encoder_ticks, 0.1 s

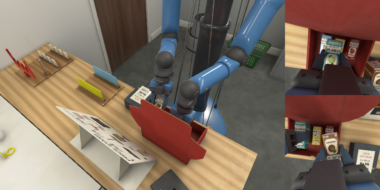R joints -12 -1 115 -4 -94 11, 486 -146 161, 35 0 -94, 0 -100 0, 48. L joints -28 23 78 -2 -89 11, 564 -27 125, 20 -6 -98, -28 -96 0, 48. Torso joints 775. Base. Camera 1035 41 905, -59 -29 -76, -37 93 -7
1911,2037,3357,2001,976,2172,48,1733,2313,2931,2020,1033,2175,48,775,0,0,2048

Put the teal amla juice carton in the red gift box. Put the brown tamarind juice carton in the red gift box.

1911,2037,3358,2000,976,2172,45,1735,2311,2866,2020,1099,2176,45,775,0,0,2048
